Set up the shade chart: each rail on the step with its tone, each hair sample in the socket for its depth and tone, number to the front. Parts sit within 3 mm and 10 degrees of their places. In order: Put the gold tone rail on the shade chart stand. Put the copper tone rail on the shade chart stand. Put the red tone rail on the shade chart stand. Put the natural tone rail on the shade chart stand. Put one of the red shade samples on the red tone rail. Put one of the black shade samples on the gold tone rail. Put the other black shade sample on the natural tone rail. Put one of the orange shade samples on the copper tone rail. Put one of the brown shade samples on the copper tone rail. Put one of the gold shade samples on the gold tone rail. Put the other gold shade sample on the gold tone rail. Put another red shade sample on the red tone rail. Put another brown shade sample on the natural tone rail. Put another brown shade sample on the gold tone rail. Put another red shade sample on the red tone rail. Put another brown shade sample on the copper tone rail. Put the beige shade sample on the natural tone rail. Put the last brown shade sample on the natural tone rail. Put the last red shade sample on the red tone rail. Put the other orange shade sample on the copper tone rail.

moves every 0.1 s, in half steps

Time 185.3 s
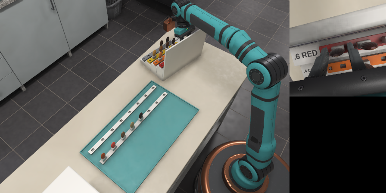C554 R562738516522594475424500434038

R498408500
R478408489
R455420470500498500500
R428452447
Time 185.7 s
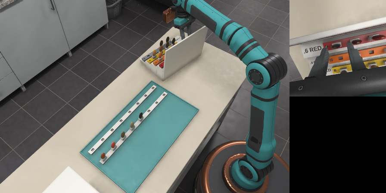C554 R558722514522594475425500434038

R414484431500498500500
R405504424500498500500
R405510422500496500500
R407512422
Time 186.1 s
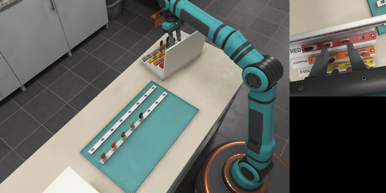C554 R541721501523594476426501433038

R408512422498496500500
R412514419
R414516417500496502500
R421518412500496502500
